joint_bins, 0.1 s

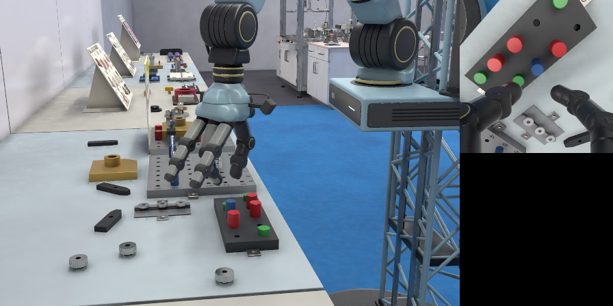R joints -36 30 10 115 -10 34 3, 492 418 114, 3 3 -100, 64 76 4, 35, tips 0 -30 176, 30 124 157, 0 28 178, -30 125 157. Torso joints 537. Base. Camera 522 1415 427, -4 -96 -27, -100 4 -1

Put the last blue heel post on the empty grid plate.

126 130 127 128 127 125 130 58 128 128 128 128 128 128 128 128 128 128 128 128 128 128 128 128
